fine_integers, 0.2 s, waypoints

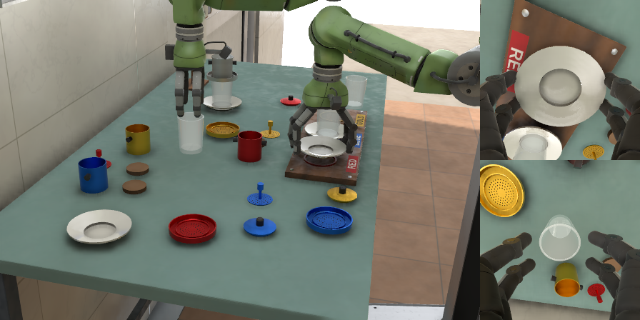R 625 -60 111, 0 0 -100, 0 100 0, 65, tips 19 -40 146, 18 41 146, -18 41 146, -18 -41 146. L 334 9 52, 0 0 -100, 99 12 0, 98, tips 19 57 147, 18 -57 147, -18 -56 148, -18 57 147. Base. Camera 502 1207 557, 1 -91 -42, -100 -2 2
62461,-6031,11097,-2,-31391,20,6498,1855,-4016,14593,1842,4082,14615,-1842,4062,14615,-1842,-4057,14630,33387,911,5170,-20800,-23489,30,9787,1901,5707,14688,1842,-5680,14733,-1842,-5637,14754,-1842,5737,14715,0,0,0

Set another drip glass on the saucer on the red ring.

62547,-5975,9874,-3,-31391,23,6546,1855,-4035,14595,1842,4116,14617,-1842,4096,14617,-1842,-4088,14632,33330,904,4695,-20804,-23490,28,8289,1882,5107,14736,1842,-4621,14807,-1842,-4689,14826,-1842,4619,14800,13,-7,-1
